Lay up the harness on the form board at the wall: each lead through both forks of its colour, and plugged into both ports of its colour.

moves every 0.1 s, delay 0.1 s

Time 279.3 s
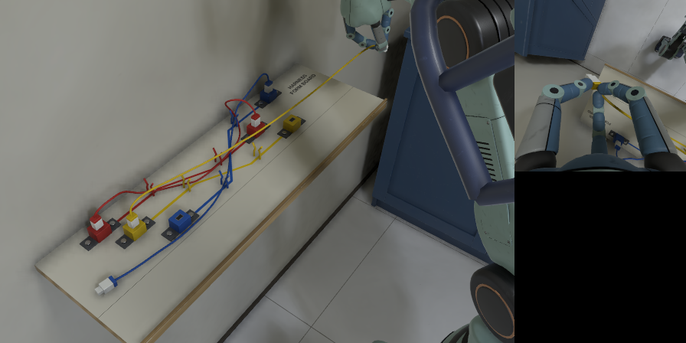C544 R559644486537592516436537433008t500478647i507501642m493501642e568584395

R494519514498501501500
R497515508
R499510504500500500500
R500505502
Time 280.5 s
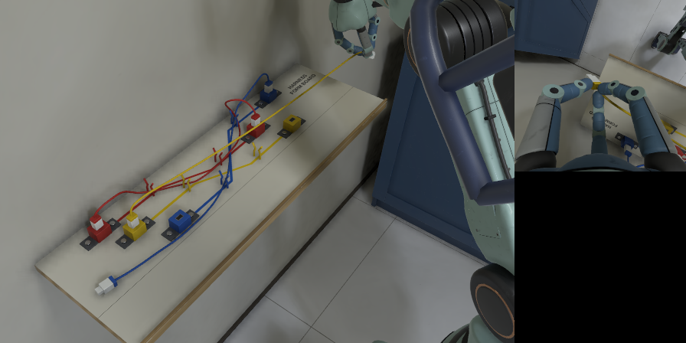C544 R556653493536593511434534433008t500478647i507501642m493501642e566592406

R503517500
R503521500
R502523500
R501524500
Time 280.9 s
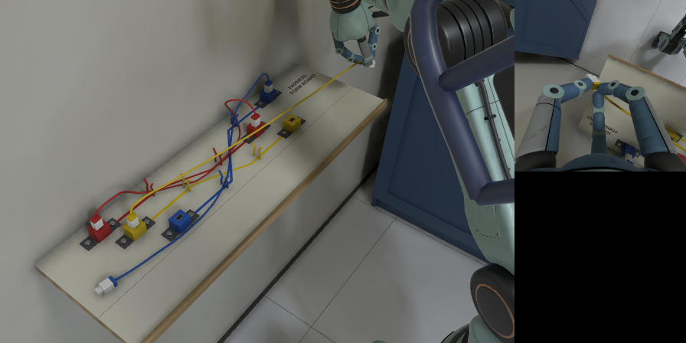C544 R557659493536593511434534433008t500478647i507501642m493501642e566592406

R500523499
R498519498
R498514498
R498508499
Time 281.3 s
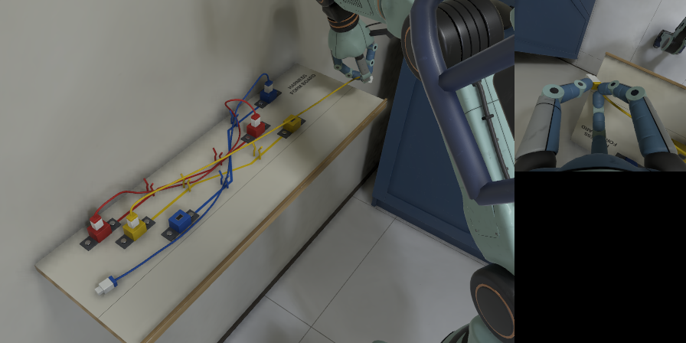C544 R557669493536593511434534433008t500478647i507501642m493501642e565593406

hold
hold
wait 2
R501501498
R501502496
